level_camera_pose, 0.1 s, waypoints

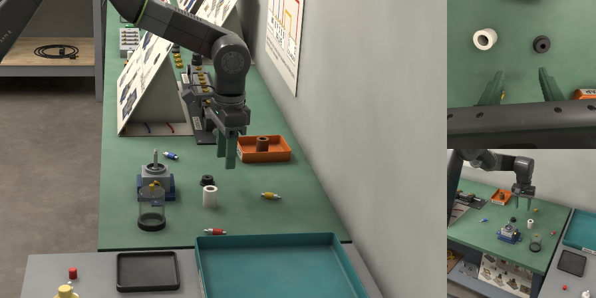R 33 671 1454, 0 100 0, -30 0 95, 50. Base. Camera 752, 2 41 91, 100 -4 0
R508668614500600500470500595050 B500500500

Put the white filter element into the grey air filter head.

R505668607500600499466501594050
